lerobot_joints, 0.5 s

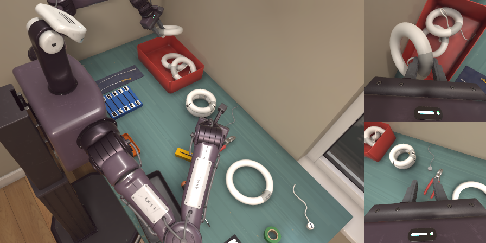R joints 17 80 -6 131 -60 -10 -80, 492 -238 233, 62 35 -70, 48 -88 -1, 34. L joints 95 60 -86 78 -69 4 -141, 641 358 218, 44 -20 -87, -86 -38 -35, 29. Torso joints 695. Base. Camera -51 -624 1134, 40 43 -81, 80 -59 8
{"right_j1.pos": 17.2, "right_j2.pos": 79.9, "right_j3.pos": -6.5, "right_j4.pos": 130.9, "right_j5.pos": -60.0, "right_j6.pos": -9.9, "right_j7.pos": -79.6, "right_grip.pos": 31, "left_j1.pos": 94.8, "left_j2.pos": 60.5, "left_j3.pos": -85.9, "left_j4.pos": 78.1, "left_j5.pos": -69.4, "left_j6.pos": 3.6, "left_j7.pos": -141.0, "left_grip.pos": 27, "t1.pos": 694.5, "forward.pos": 0.0, "left.pos": 0.0, "turn_left.pos": 0.0}

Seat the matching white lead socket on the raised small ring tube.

{"right_j1.pos": 17.3, "right_j2.pos": 79.9, "right_j3.pos": -6.5, "right_j4.pos": 130.8, "right_j5.pos": -60.0, "right_j6.pos": -9.9, "right_j7.pos": -79.6, "right_grip.pos": 31, "left_j1.pos": 92.0, "left_j2.pos": 61.1, "left_j3.pos": -86.3, "left_j4.pos": 79.1, "left_j5.pos": -66.4, "left_j6.pos": 2.6, "left_j7.pos": -140.5, "left_grip.pos": 0, "t1.pos": 694.4, "forward.pos": 0.0, "left.pos": -0.1, "turn_left.pos": 0.0}
